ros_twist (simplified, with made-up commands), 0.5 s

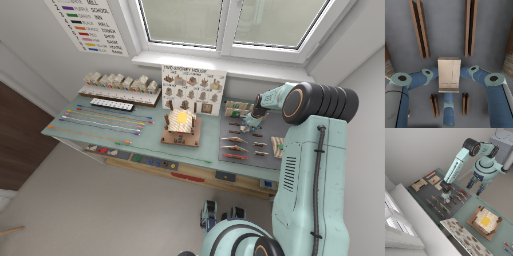R 563 -32 762, 0 0 -100, 86 -51 1, 41, tips 0 -28 146, 25 14 146, -26 15 146. Base. Camera 43 224 1478, 53 11 -84, 21 -98 0

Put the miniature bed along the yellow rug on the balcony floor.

twist: {linear: {x: 0.000, y: 0.000, z: 0.000}, angular: {x: 0.00, y: 0.00, z: 0.00}}
gripper: {position: 0.021}
thumb: {thumb_x: 0.000, thumb_y: 0.005, thumb_z: -0.001}
index: {index_x: -0.006, index_y: -0.006, index_z: -0.002}
middle: {middle_x: 0.006, middle_y: -0.003, middle_z: -0.001}
cmd_vel: {linear: {x: 0.000, y: 0.000}, angular: {z: 0.000}}
